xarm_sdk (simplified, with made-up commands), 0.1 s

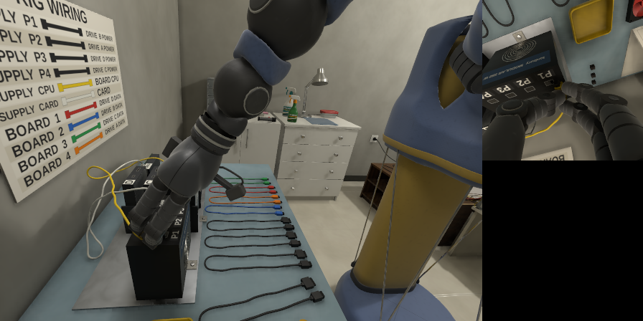R 333 -1008 973, 1 -50 -87, 94 -30 18, 0, tips 0 -7 174, 15 8 177, -15 4 176. Base. Camera 622 -898 1231, -91 9 -41, 6 100 7
arm.set_servo_cartesian([333.2, -1007.6, 972.6, 168.0, 27.7, 66.8])
arm.set_gripper_position(0)
arm.move_thumb(0.0, -7.3, 174.5)
arm.move_index(15.2, 7.8, 177.0)
arm.move_middle(-15.2, 4.3, 175.9)
base.move(0.0, 0.0, 0.0)

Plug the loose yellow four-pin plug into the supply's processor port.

arm.set_servo_cartesian([334.2, -1007.0, 970.3, 167.9, 27.5, 66.8])
arm.move_thumb(0.0, 1.6, 170.5)
arm.move_index(15.2, -0.3, 174.0)
arm.move_middle(-15.2, -0.5, 174.2)
